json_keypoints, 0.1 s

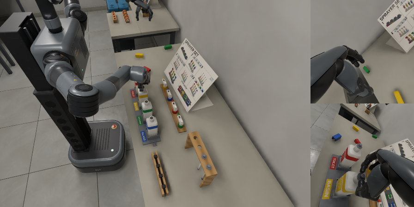R 438 -72 931, 0 1 -100, 27 96 1, 9, tips 18 28 108, 25 61 110, 6 45 64, -14 42 57. L 473 472 1081, 0 0 -100, -100 0 0, 68, tips 17 -4 124, 27 -89 125, 6 -89 125, -13 -41 66. Base. Camera 450 -871 1720, 5 64 -76, 100 -8 0
{"right": {"points": [438.2, -72.9, 1051.3, 434.5, -85.6, 931.2, 442.1, -58.1, 931.5], "thumb": [17.7, 27.5, 108.1], "index": [25.2, 60.7, 110.1], "middle": [5.6, 44.6, 64.0], "ring": [-13.5, 42.4, 56.7]}, "left": {"points": [473.4, 471.9, 1201.3, 428.7, 471.6, 1081.6, 517.0, 471.4, 1081.1], "thumb": [16.7, -4.2, 123.7], "index": [27.4, -89.0, 124.7], "middle": [5.6, -88.9, 124.7], "ring": [-13.1, -40.5, 66.4]}, "base": [0.0, 0.0, 0.000]}

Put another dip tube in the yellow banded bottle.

{"right": {"points": [438.8, -73.3, 1059.8, 434.7, -87.5, 939.7, 443.1, -57.2, 939.9], "thumb": [17.7, 25.1, 108.1], "index": [25.2, 63.2, 110.1], "middle": [5.6, 44.6, 63.9], "ring": [-13.3, 41.6, 57.1]}, "left": {"points": [473.4, 471.8, 1201.5, 428.6, 471.6, 1081.7, 517.0, 471.4, 1081.2], "thumb": [16.6, -3.6, 123.7], "index": [27.6, -89.2, 124.7], "middle": [5.6, -88.7, 124.7], "ring": [-13.3, -40.6, 65.9]}, "base": [-0.2, 0.0, 0.000]}
